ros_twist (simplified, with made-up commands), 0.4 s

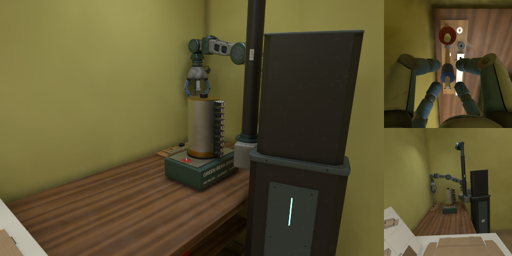R 387 559 261, 0 -1 -100, -88 -48 0, 43, tips 0 -31 158, 32 0 157, 0 31 157, -31 0 157. Base. Camera -922 -41 478, 87 42 -26, 43 -90 0

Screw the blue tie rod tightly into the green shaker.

twist: {linear: {x: 0.000, y: 0.001, z: -0.003}, angular: {x: 0.00, y: 0.00, z: 0.00}}
gripper: {position: 0.043}
thumb: {thumb_x: 0.000, thumb_y: 0.000, thumb_z: 0.000}
index: {index_x: 0.000, index_y: 0.000, index_z: 0.000}
middle: {middle_x: 0.000, middle_y: 0.000, middle_z: 0.000}
ring: {ring_x: 0.000, ring_y: 0.000, ring_z: 0.000}
cmd_vel: {linear: {x: 0.000, y: 0.000}, angular: {z: 0.000}}
